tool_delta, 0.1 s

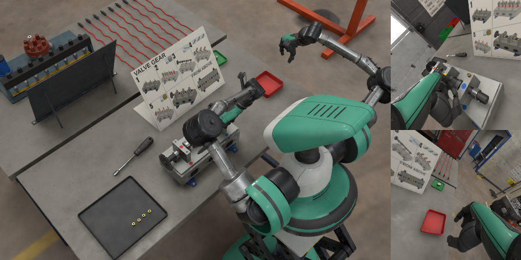R 363 1153 1265, 1 100 0, -43 1 90, 22, tips 15 21 124, 16 72 125, 6 44 74, -10 40 66, -21 39 60. L 91 1249 979, 0 100 1, 97 0 23, 0, tips 17 -36 105, 20 -56 108, 6 -45 62, -10 -43 56, -22 -41 51. Base. Camera 1404, -1 80 61, 100 2 0

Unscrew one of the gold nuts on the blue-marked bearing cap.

R500500500500500500500t500500500i500500500m500500500r500500500l500500500 L501502499501499451500t500501500m500501501r500500500l500500500 B500500500
